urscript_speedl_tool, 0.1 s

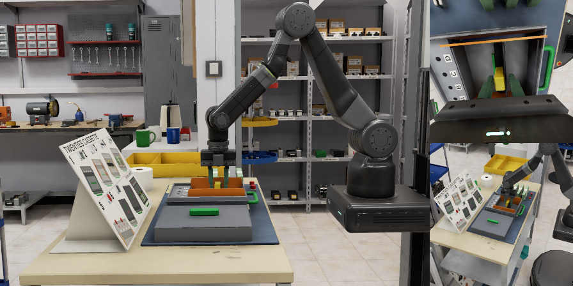R 7 339 1394, 0 100 0, 100 0 0, 34. Base. Camera 413, 0 14 99, 100 1 0

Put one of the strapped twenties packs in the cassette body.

speedl(in_tool([0.000, 0.000, -0.101, 0.00, 0.00, 0.00]), a=5)
rq_move(175)
set_base([0.000, 0.000, 0.00])
